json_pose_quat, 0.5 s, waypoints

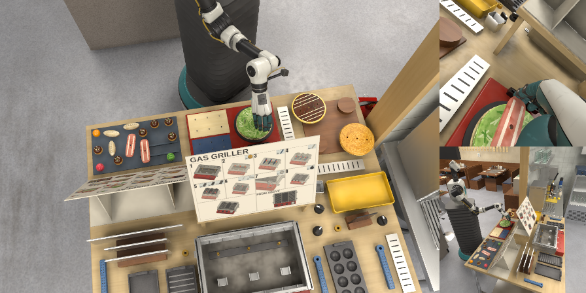R 570 -232 80, 2 0 -100, 87 -50 2, 96, tips 15 -12 123, 21 106 124, 4 105 125, -13 101 122, -27 97 106. Base. Camera 1029 -799 1538, -30 22 -93, 63 78 -2
{"arm": {"position": [0.570, -0.232, 0.080], "rotation": [0.005, 0.865, 0.501, 0.010], "gripper": 0.096, "thumb": [0.015, -0.012, 0.123], "index": [0.021, 0.106, 0.124], "middle": [0.004, 0.105, 0.125], "ring": [-0.013, 0.101, 0.122], "little": [-0.027, 0.097, 0.106]}, "base": [0.000, 0.000, 0.000]}

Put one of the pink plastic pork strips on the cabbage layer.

{"arm": {"position": [0.570, -0.232, 0.069], "rotation": [0.010, 0.865, 0.501, 0.000], "gripper": 0.088, "thumb": [0.015, -0.008, 0.125], "index": [0.021, 0.101, 0.126], "middle": [0.004, 0.105, 0.126], "ring": [-0.013, 0.102, 0.121], "little": [-0.028, 0.101, 0.105]}}
